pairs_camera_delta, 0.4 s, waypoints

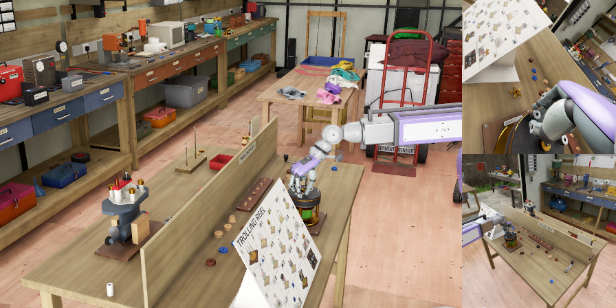R 251 136 1763, 1 93 37, -95 12 -28, 19, tips 14 30 122, 24 64 123, 6 64 122, -8 29 72, -18 31 66. Base. Camera 907, 0 -93 -36

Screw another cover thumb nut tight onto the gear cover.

position x=-2 y=+0 z=+0 rotation rx=-1.2 ry=-48.2 rz=-18.4 grip=-10 thumb thumb_x=+0 thumb_y=+5 thumb_z=+0 index index_x=+0 index_y=-6 index_z=-1 middle middle_x=+0 middle_y=-4 middle_z=+0 ring ring_x=-1 ring_y=+3 ring_z=+5 little little_x=+0 little_y=+1 little_z=+5 | base forward=+0 left=+0 turn_left=+0.0
